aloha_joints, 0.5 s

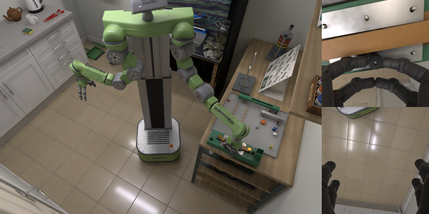R joints 101 -34 69 80 114 155 31, 22 -514 143, 0 0 -100, 95 -31 0, 126, tips 18 -74 147, 18 74 147, -18 74 147, -18 -74 147. L joints 35 18 44 27 35 -109 -133, 509 499 59, 0 0 -100, 68 73 0, 18, tips 18 17 131, 18 -18 131, -18 -7 130, -18 7 130. Torso joints 787. Base. Camera 1136 77 1341, -62 -2 -79, 2 100 -4
[0.615, 0.318, 0.774, 0.475, 0.615, -1.904, -2.320, 0.15, 0.018, 0.017, 0.131, 0.018, -0.018, 0.131, -0.018, -0.007, 0.130, -0.018, 0.007, 0.130, 1.758, -0.600, 1.210, 1.400, 1.997, 2.698, 0.550, 1.00, 0.018, -0.074, 0.147, 0.018, 0.074, 0.147, -0.018, 0.074, 0.147, -0.018, -0.074, 0.147, 0.787, 0.000, 0.000, 0.000]

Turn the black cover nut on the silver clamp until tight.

[0.615, 0.316, 0.775, 0.476, 0.615, -1.903, -2.319, 0.23, 0.018, 0.021, 0.130, 0.018, -0.022, 0.131, -0.018, -0.019, 0.130, -0.018, 0.020, 0.130, 1.758, -0.600, 1.210, 1.400, 1.997, 2.698, 0.550, 1.00, 0.018, -0.074, 0.147, 0.018, 0.074, 0.147, -0.018, 0.074, 0.147, -0.018, -0.074, 0.147, 0.787, 0.000, 0.000, 0.000]
